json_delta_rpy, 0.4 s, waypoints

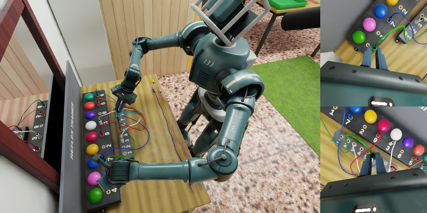R 532 -17 198, 47 16 -87, 66 -72 22, 12. L 615 317 192, 29 -33 -90, -86 -49 -10, 12. Base. Camera 511 611 930, -20 -61 -76, -96 29 2

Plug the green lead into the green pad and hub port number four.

{"right": {"position": {"x": 18.5, "y": 51.0, "z": -57.4}, "rotation": {"roll": 14.0, "pitch": -3.9, "yaw": -10.5}, "grip": 0.00}, "left": {"position": {"x": 32.0, "y": 7.7, "z": -58.6}, "rotation": {"roll": -12.8, "pitch": -3.8, "yaw": 5.2}, "grip": 0.00}, "base": {"forward": -0.2, "left": 0.1, "turn_left": 0.0}}
